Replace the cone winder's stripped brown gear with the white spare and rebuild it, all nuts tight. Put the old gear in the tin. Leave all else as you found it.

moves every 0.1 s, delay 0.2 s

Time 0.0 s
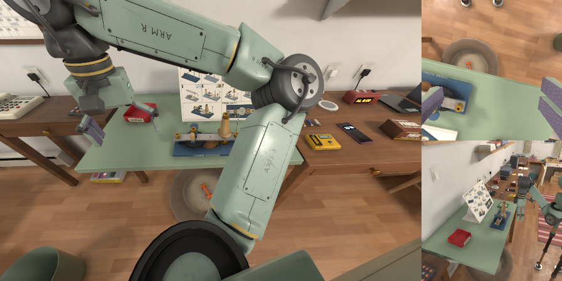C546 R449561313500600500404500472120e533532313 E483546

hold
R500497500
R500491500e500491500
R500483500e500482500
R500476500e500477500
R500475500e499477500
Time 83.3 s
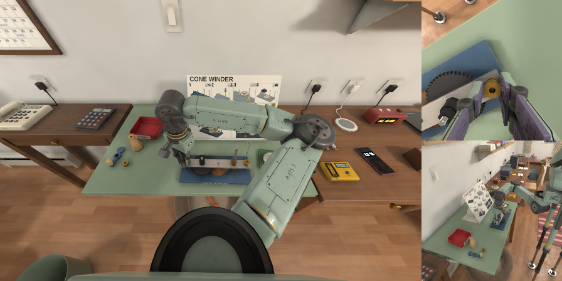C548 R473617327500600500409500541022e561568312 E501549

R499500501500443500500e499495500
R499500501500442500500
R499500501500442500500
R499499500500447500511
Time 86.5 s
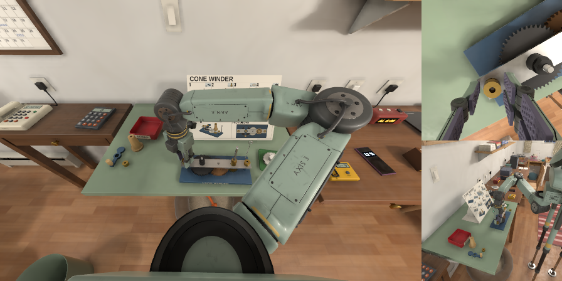C548 R473616328500600500577500436033e561548307 E501549

R500500500500533499500
R500500500500513500500
hold
hold
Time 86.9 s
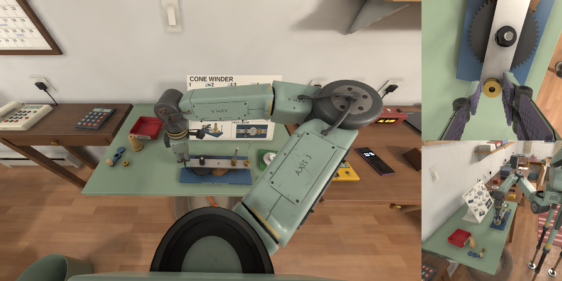C548 R473616328500600500516500401027e560544306 E501549

hold
R500500500500499500493
R500500500500486500504
R500500500500463500500
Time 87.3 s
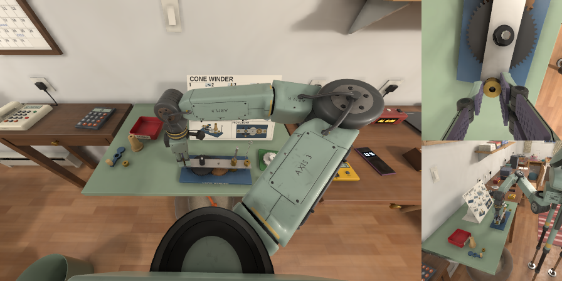C548 R473616327500600500514500401022e560543305 E501549

R500500500500447500500
R500500500500442500500e504525508
R501500500500441500500
R501500500500442500500
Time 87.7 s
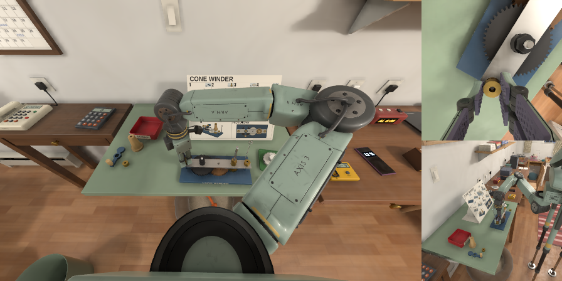C548 R473616327500600500557500418022e561548307 E501549

R501500500500443500500
R500500501500442500500e500522507
R500500501500441500500
R500500501500441500500
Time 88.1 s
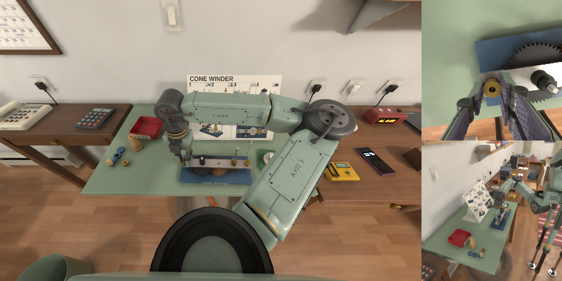C548 R473616327500600500600500491022e562558310 E501549

R500500501500442501500
R500500501500441501500
R500500501500442501500e501501499
R500500501500441500500
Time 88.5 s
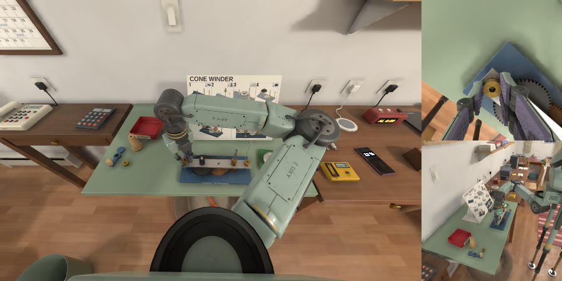C548 R473616327500600499570500572022e561566313 E501549

R500500501500442500500e500504501
R500500501500442501500e501496498
R499499501500443501500
R499499501500442500500e500501501
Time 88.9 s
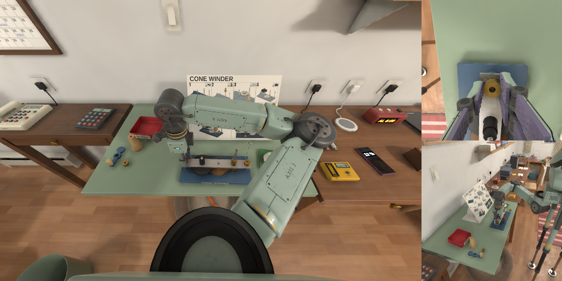C548 R473616327501600500489500599022e561568313 E501549

R499499501500440500500e500496500
R499499501500440500500
R499499501500442501500e499500500
R499499501500442501500e499496499
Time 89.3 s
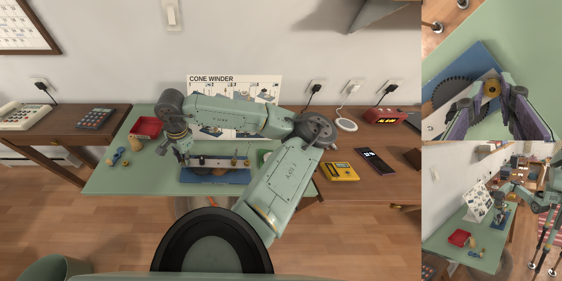C548 R473616327500600500417501556022e561567313 E501549

R499499500500442500500
R499499500500442500500e500497500
R499499500500440501500e501494498
R499499500500441501500
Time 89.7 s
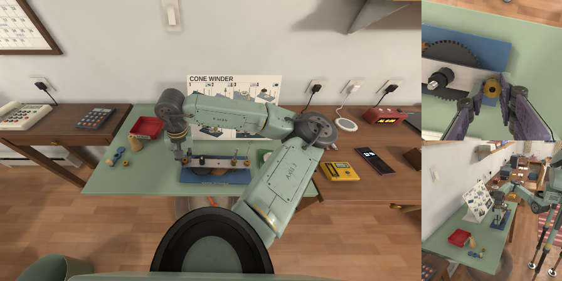C548 R473616327500600500404500473022e561568313 E501549

R499499500500455500511
R499500500500478500500
R500500500500509500500
R501500500500537500500
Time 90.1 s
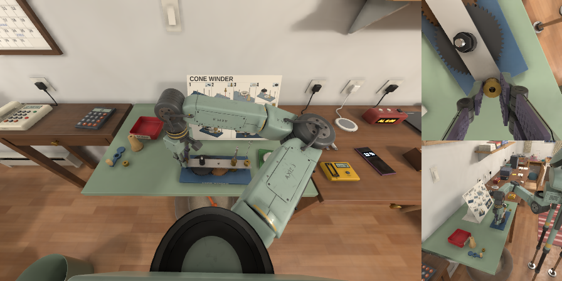C549 R473616327500600500454500411022e561569313 E501549

R500500500500553500500
R500500500500558500500
R500500500500560501500
R500499499500558501500
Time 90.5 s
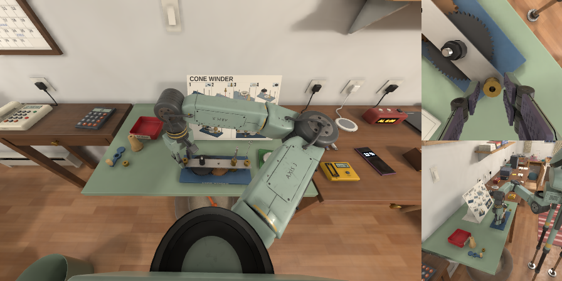C548 R473616328501600500422501437033e561566312 E501549

R500499499500560500500
R500500500500560500500
R500500501500558500500
R500500500500559500500
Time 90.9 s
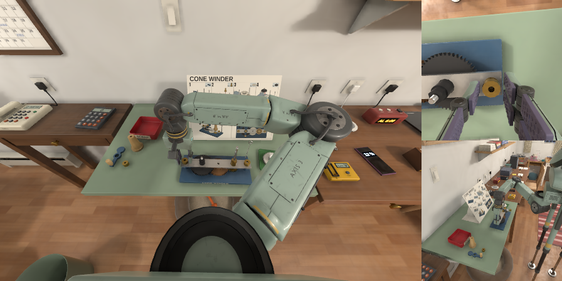C548 R473616327500600500402500521033e561557310 E501549

R500500500500559500500
R500500500500559500500e501493497
R500500500500559501500e501499498
R500500500500559501500e501504500
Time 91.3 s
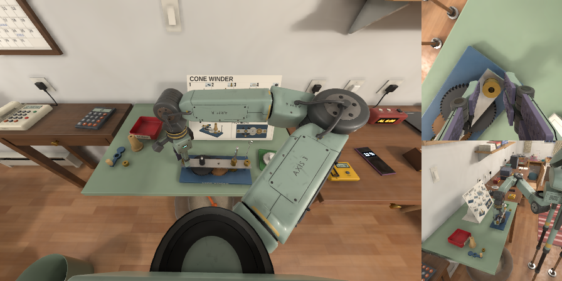C548 R473616327501600500454500589033e560548307 E501549

R500500500500560500500e500496498
R500500500500560500500e500501500
R500500500500558500500e501499499
R500500500500558500500e500504502
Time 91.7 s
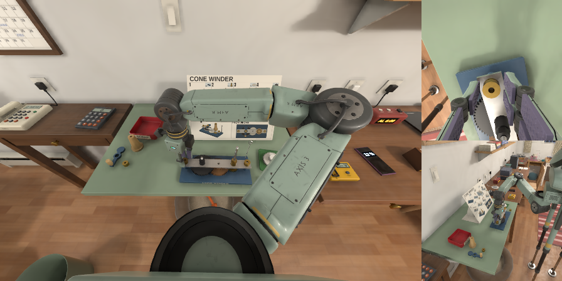C548 R473616328500600500540500592033e561548307 E501549

R500500500500559499500e499499501
R500500500500559500500e500503501
R500500500500560500500e500498499
R500500500500559500500e500500500
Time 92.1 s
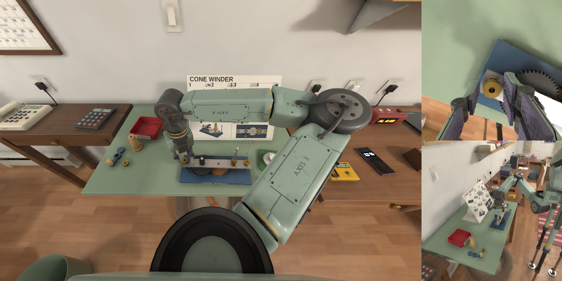C548 R473616328500600500596500529033e561548307 E501549

R500500500500559499500e498499501
R500500500500559500500e500503501
R500500500500558500500e501500499
R500500500500559500500
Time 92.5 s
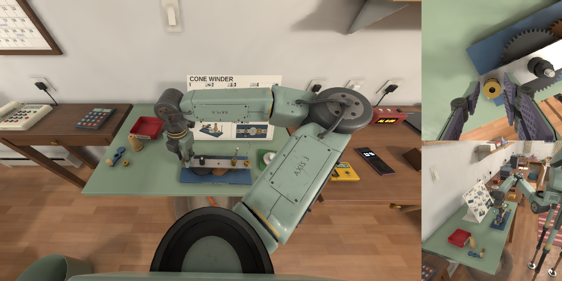C548 R473616328500600500582500443033e561548307 E501549

R500500500500546500483
R500499500500522500500e498493498
hold
R500500500500500500500
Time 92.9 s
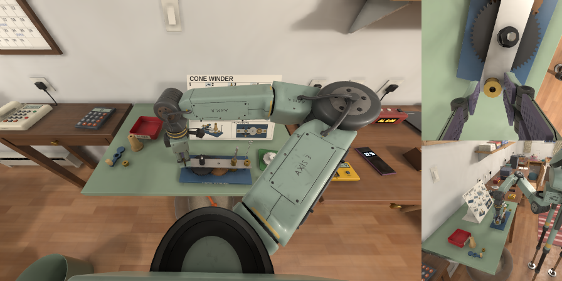C548 R473616328500600500516500401033e560544305 E501549

hold
hold
R500500500500500500493
R500500500500500500504
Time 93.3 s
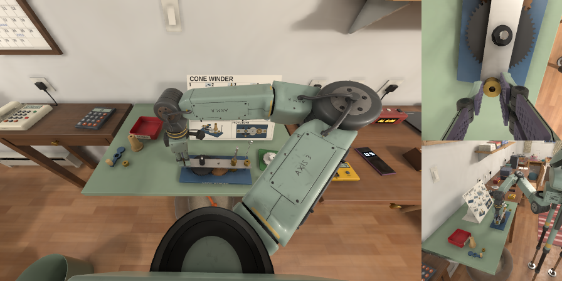C548 R473616327500600500512500401023e560544306 E501549

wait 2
R500500500500475500500
R500500500500451500500
R500500500500443500500
R500500500500441500500e503525508
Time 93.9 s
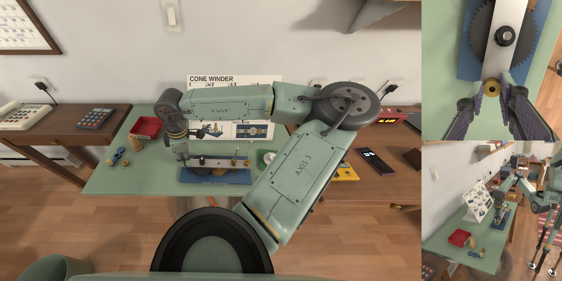C548 R473616328500600500527500404022e560546306 E501549

R500500500500440500500
R500500500500441500500
R500500500500441500500
R500500501500442500500
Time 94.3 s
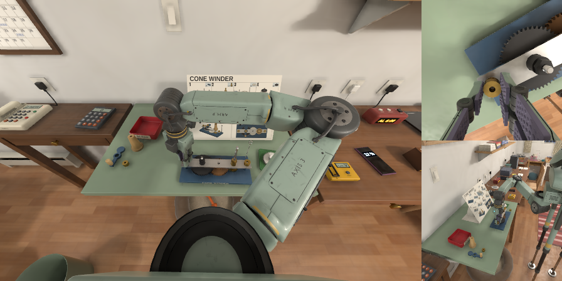C548 R473616327500600500591500458022e561555309 E501549

R501500501500441500500e501522505
R500500501500441501500
R500500501500442500500
R500500501500441500500e500499500
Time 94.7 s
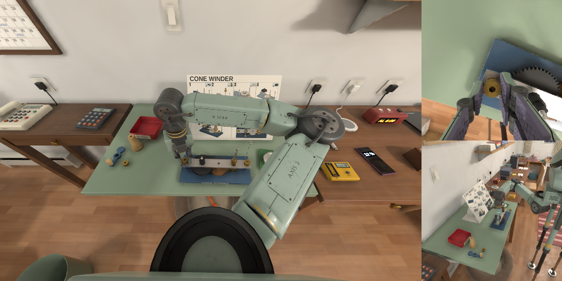C548 R473616327500600500590500544022e561564312 E501549

R500500501500440500500
R500500501500441500500e500504501
R500500501500441500500e501497499
R500500501500442501500
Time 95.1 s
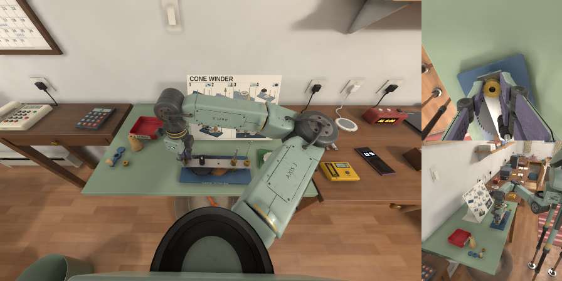C548 R473616327500600500524500597022e561567313 E501549

R500500501500442501500e500500499
R499500501500441500500e501494499
R499500501500440500500
R499500501500441500500e499501501
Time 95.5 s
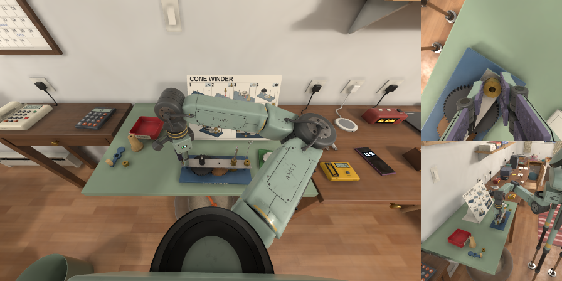C548 R473616327500600500441500581022e561568313 E501549

R499500501500441500500e500497500
R499500501500442500500
R499500501500442500500e500494499
R499500500500440500500
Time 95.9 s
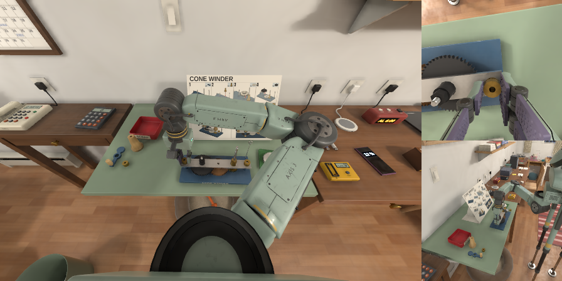C548 R473616327500600500400500505022e561567313 E501549

R499500500500441501500e499506501
R499500500500444500511
R499500500500466500500
R499500500499493500500
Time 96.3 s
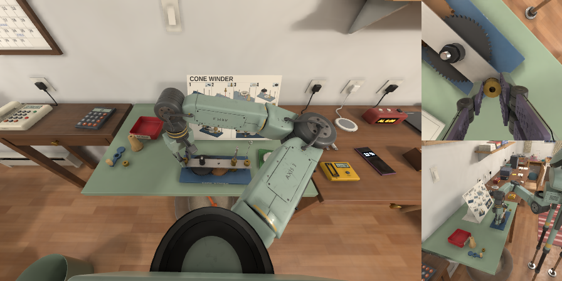C548 R473616327500600500433500426022e561568313 E501549

R500500500500523500500
R500500500500546500500
R501500500500557500500
R500500500500559500500
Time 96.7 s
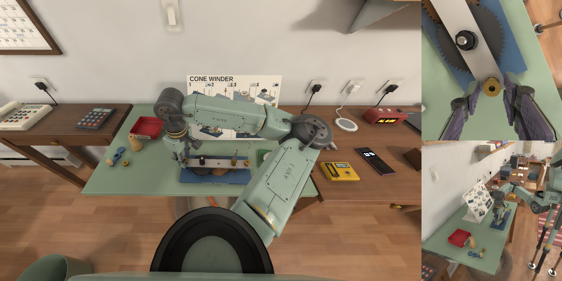C549 R473616328500600500445500417033e561569313 E501549

R500500499500559500500
R500500500500558500500
R500500500500559500500
R500500500500559500500
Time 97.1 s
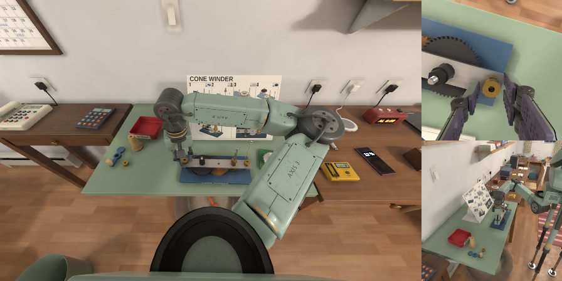C548 R473616327501600500401500487033e561561311 E501549

R500500500501557500500
R500500500501557500500
R500500500500558501500
R500499500500558501500e501496497
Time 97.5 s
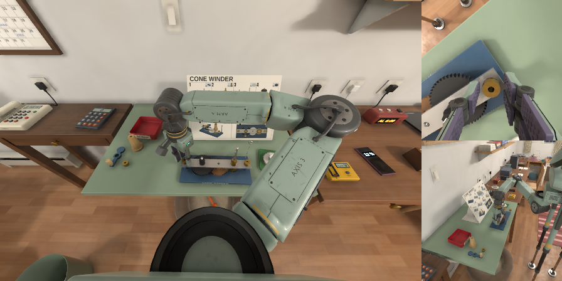C548 R473616328501600500427500568033e561552309 E501549

R500499500500559500500
R500500500500558500500e500503501
R500500500500558500500e501502500
R500500500500557500500e500505502
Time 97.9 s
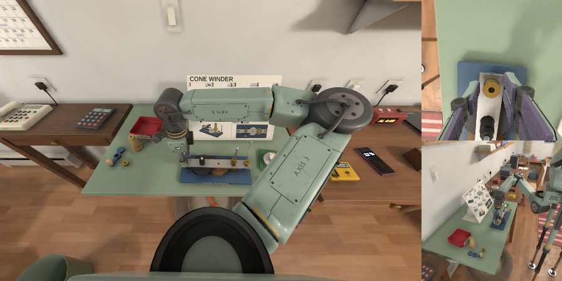C549 R473616327500600500505500600033e560547307 E501549

R501500500500559500500e500499499
R500500500500557500500e500498499
R500500500500558500500e500498499
R500500500500558500500e500503501
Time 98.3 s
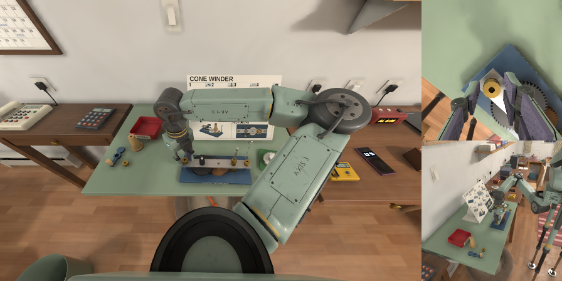C548 R473616327500600500579500561033e561548307 E501549

R500500500500558500500e501501500
R500500500500558500500e500502501
R500500500500558499500e500501501
R500500500500558500500
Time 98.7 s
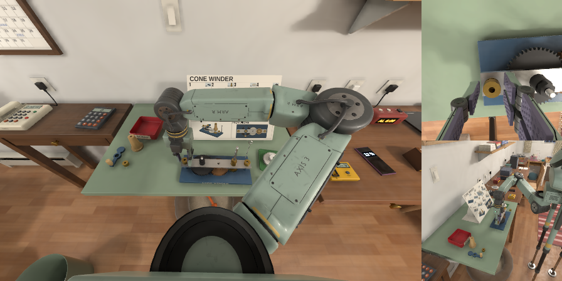C548 R473616328500600500598500478033e561548307 E501549

R500500500500558500500e499494498
R500500500500554500483e500499500
R500501500500535500500
R500500500
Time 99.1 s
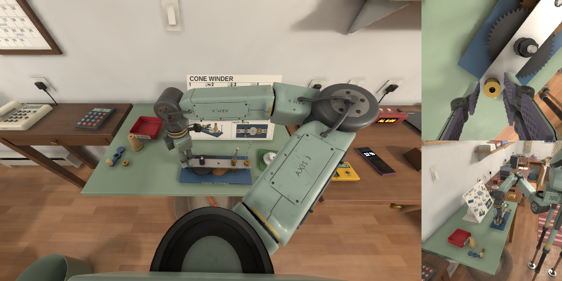C548 R473616328500600500547500412033e561547306 E501549

hold
hold
hold
R500500500500500500493
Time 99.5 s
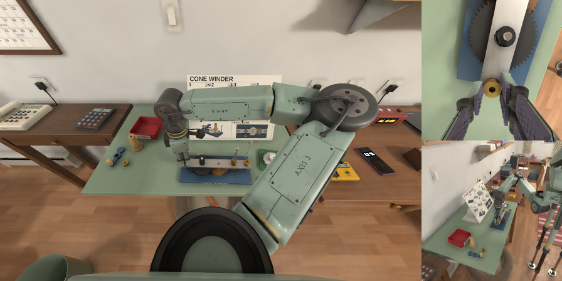C548 R473616327500600500518500402023e560546306 E501549

hold
hold
R500500500500475500500
R500500500500451500500e503521507
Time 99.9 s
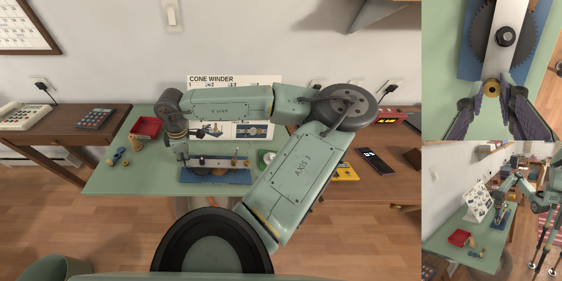C548 R473616328500600500518500402022e560546306 E501549

R500499500500443500500
R500499500500443500500
R500499500500441500500
R500499500500442500500e501523507
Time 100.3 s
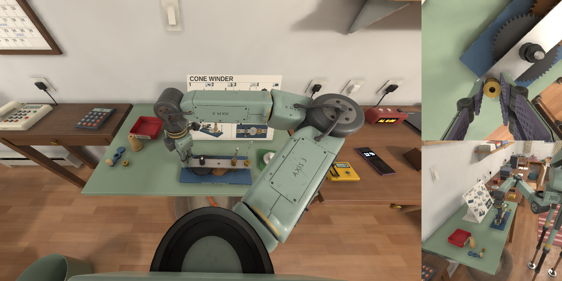C549 R473616327500600500576500435022e561552308 E501549

R500499500500441500500
R500499500500442500500
R500499501500442500500
R500499501500442500500
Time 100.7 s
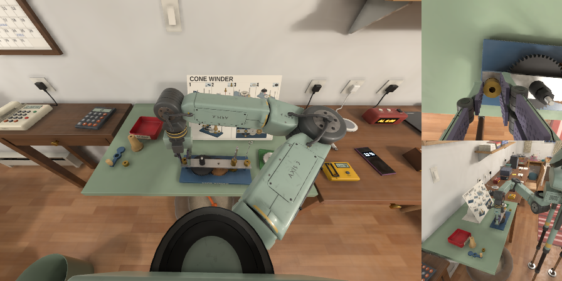C549 R473616327500600500599500516022e561562311 E501549

R500499501500441500500e500504501
R500499501500441500500e501501500
R500499501500443500500e500504501
R500499501500443500500e501497499
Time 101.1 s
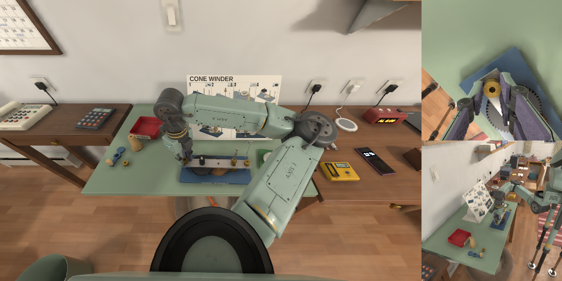C548 R473616327500600500550500586022e561567313 E501549

R500499501500442501500
R500499501500441500500e501502500
R500499501500442500500e500495499
R499499501500441500500
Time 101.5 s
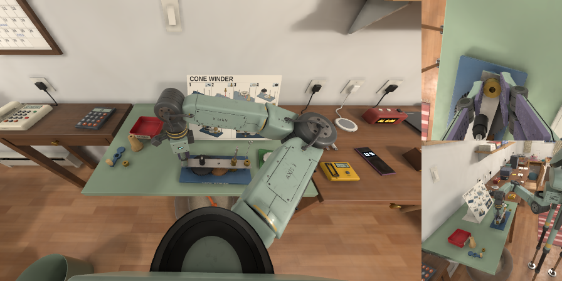C548 R473616327500600500468500595022e561568313 E501549

R500500501499441500500e500499500
R500500501500442500500e499494499
R499500500500443500500
R499500500500442500500e500497500
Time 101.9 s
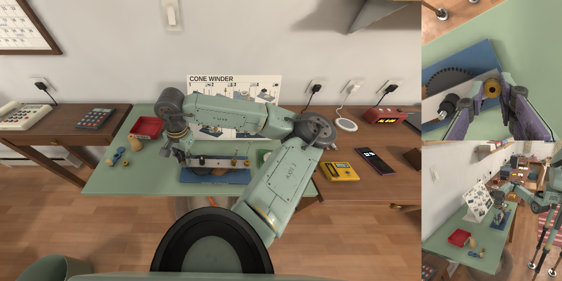C549 R473615327500600499406501535022e561568313 E501549

R500500501500442501500e500495498
R500499500500441501500
R499500500500442500500
R499500500500445500500
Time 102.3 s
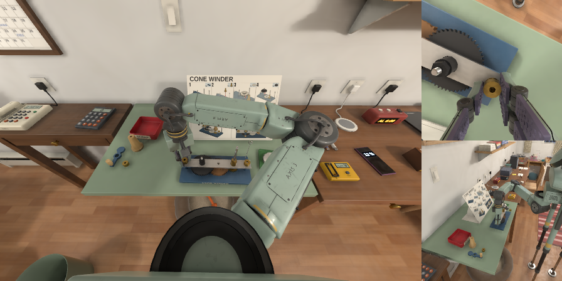C548 R473615328500600500412500452022e561567313 E501549

R500498500500466500500
R500497500
R500498500500498500500
hold
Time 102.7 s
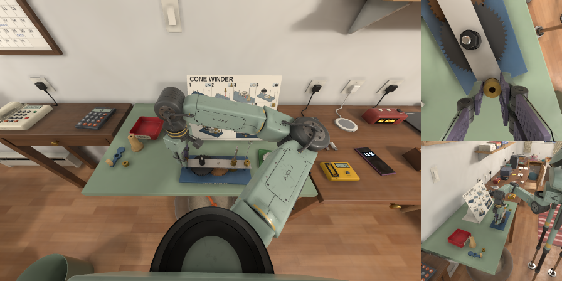C548 R473615328500600500458500409022e560572314 E501549

hold
R499495500500502500500
R496491500500505500500
R490492502500512500500
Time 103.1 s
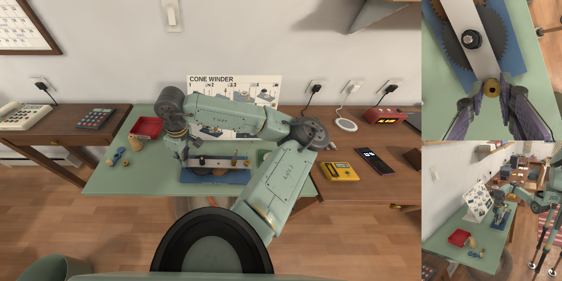C548 R473615328500600500458500409022e560572314 E501549

R484495504500521500500
R477498506500530500500
R471500506500537500500
R468502507500541500500
